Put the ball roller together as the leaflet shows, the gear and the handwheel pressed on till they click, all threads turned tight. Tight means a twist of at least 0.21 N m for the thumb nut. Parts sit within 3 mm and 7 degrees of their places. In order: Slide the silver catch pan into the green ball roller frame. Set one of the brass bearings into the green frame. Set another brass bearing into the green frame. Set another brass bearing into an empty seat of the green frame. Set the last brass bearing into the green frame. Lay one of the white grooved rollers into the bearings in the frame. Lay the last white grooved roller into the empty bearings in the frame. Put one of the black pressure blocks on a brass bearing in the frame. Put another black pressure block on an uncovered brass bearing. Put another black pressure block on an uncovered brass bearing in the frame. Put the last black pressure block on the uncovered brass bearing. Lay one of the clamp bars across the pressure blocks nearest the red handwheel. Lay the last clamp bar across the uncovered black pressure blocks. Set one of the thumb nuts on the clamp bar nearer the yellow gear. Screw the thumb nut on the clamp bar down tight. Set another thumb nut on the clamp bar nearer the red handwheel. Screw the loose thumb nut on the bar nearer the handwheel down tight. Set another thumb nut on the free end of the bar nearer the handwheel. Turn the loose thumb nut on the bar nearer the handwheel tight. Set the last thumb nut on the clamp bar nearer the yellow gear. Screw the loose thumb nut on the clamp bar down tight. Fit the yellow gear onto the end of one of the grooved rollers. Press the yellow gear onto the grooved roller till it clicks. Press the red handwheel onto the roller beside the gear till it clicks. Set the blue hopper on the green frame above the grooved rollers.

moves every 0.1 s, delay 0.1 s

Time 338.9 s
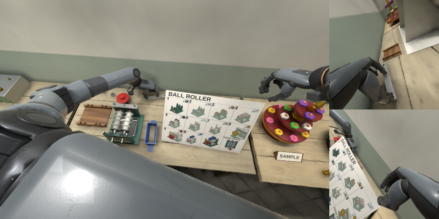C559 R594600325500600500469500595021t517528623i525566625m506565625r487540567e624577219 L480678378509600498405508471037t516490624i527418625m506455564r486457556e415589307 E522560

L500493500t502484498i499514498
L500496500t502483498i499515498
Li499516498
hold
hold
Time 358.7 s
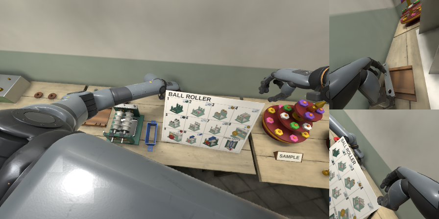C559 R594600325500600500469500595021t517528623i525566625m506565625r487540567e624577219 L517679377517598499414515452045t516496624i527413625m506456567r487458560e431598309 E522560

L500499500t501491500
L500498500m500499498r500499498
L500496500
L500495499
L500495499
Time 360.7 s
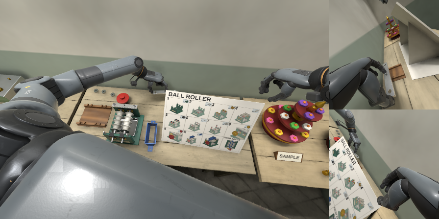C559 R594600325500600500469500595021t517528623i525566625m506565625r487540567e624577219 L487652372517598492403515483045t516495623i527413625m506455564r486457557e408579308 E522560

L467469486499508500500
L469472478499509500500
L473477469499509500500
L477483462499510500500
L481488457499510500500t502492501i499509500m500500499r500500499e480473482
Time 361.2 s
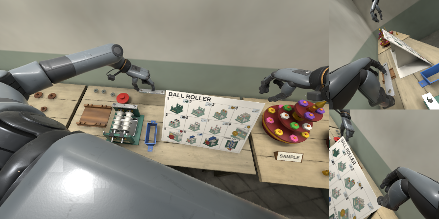C559 R594600325500600500469500595021t517528623i525566625m506565625r487540567e624577219 L473640356515598489401515500045t516495623i527413625m506455564r486457557e394567299 E522560

L483492455499510500500e483471483
L484493455499510500500
L486493456499510500500
L487494460499509500500
L489495466499507500500
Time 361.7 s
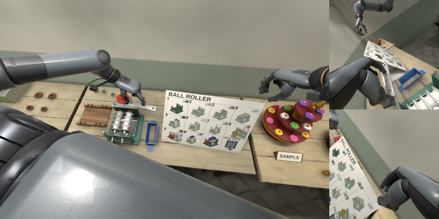C559 R594600325500600500469500595021t517528623i525566625m506565625r487540567e624577219 L466636335513598487402515515046t517496624i527413625m506455564r486457556e387550290 E522560

L492497476499505500500
L495498485499503500500
L497499492499502500500
hold
hold
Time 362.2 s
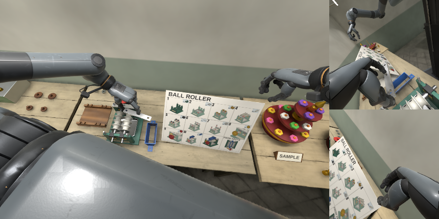C559 R594600325500600500469500595021t517528623i525566625m506565625r487540567e624577219 L463635327512598485403515521046t517496624i527413625m506455564r486457556e386543288 E522560

hold
B500500504
B500500517
B500500535
R498500501 L498500500 B500500552
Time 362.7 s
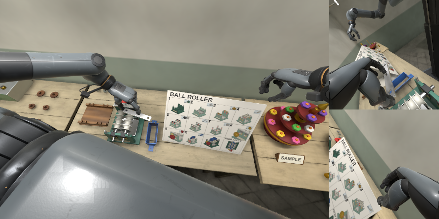C559 R593600325500600500469500595021t517528623i525566625m506565625r487540567e623577219 L463635327512598485403515521046t517496624i527413625m506455564r486457556e385543288 E522560

B500500562
R497499501 B500500565
B500500562
B500500554
B500500541
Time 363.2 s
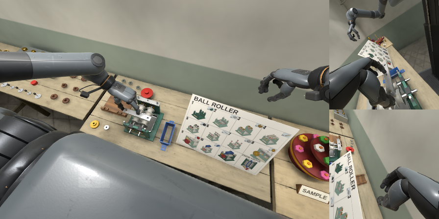C559 R593600325500600500469500595021t517528623i525566625m506565625r487540567e624577217 L463635327512598485403515521046t517496624i527413625m506455564r486457556e388543290 E522560

R502500499 B500500523
R502500499
L502499500
hold
R501500499
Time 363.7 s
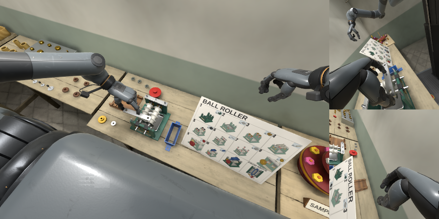C559 R593600325500600500469500595021t517528623i525566625m506565625r487540567e624577219 L463635327512598485403515521046t517496624i527413625m506455564r486457556e386543288 E522560

hold
hold
hold
hold
hold
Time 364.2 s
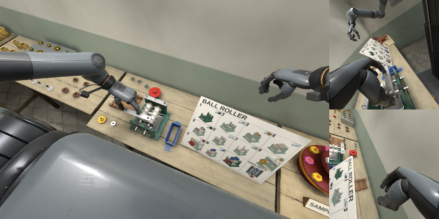C559 R594600325500600500469500595021t517528623i525566625m506565625r487540567e624577219 L463635327512598485403515521046t517496624i527413625m506455564r486457556e386543288 E522560

L500494499
L501491498
L502498495501501500500
L504508492502502500500
L505518490502503500500
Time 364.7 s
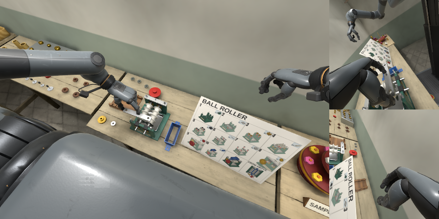C559 R594600325500600500469500595021t517528623i525566625m506565625r487540567e624577219 L464635325512598487404514522046t517496624i527413625m506455564r486457556e386541288 E522560

L506525490503503500500
L504523493503502499500
L502516497
L500509499
hold
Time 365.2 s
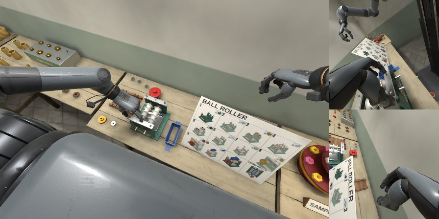C559 R594600325500600500469500595021t517528623i525566625m506565625r487540567e624577219 L466645322512599489404514526046t517496624i527413625m506455564r486457556e386551287 E522560

R501500499 L500500500
Lt500491500i499508500
hold
hold
L500501500501500500500
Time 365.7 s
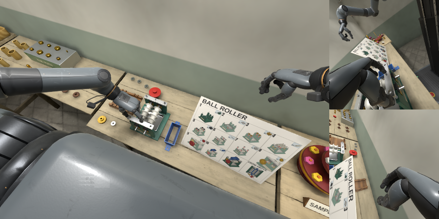C559 R594600325500600500469500595021t517528623i525566625m506565625r487540567e624577219 L466645322512599490404514526045t516496624i527413625m506455564r486457556e385551287 E522560

L501503500
L501503500501500499500
R499500501 L500503500501500499500
hold
R500500500 L500502500
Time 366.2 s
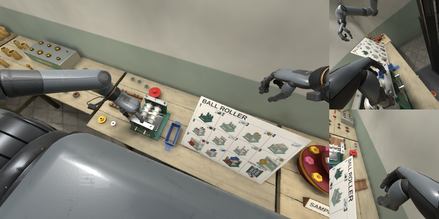C559 R594600325500600500469500595021t517528623i525566625m506565625r487540567e624577219 L466647322513599491405515526045t516496624i527413625m506455564r486457556e385552286 E522560

L500502500
L500502500
L500503500
L500504500
L500504500t502491500
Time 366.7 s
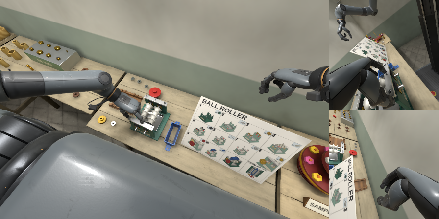C559 R594600325500600500469500595021t517528623i525566625m506565625r487540567e624577219 L466648322513599491405514526045t516496624i527413625m506455564r486457556e385554286 E522560

L500505500
L500505500
L500505500
L500505500
L500505500
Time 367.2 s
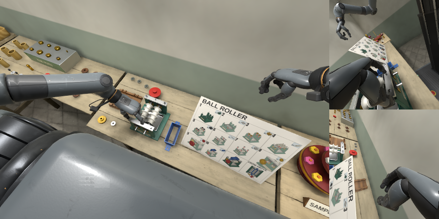C559 R594600325500600500469500595021t517528623i525566625m506565625r487540567e624577219 L466651322513599491405515526045t517496624i527413625m506455564r486457556e386557286 E522560

L500505500
L500504500
L500503500
hold
L500501500
